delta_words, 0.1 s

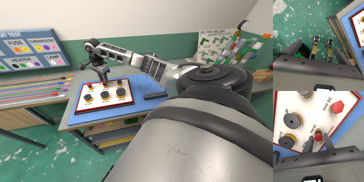R -208 372 453, 0 100 0, -82 0 57, 35. L -338 158 2, 0 100 0, 60 0 80, 110. Base. Head -53 46. Camera 1215, 0 72 70, 100 0 0

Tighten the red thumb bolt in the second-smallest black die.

R down 1 ccw 26 L right 0 B500500500 E500500
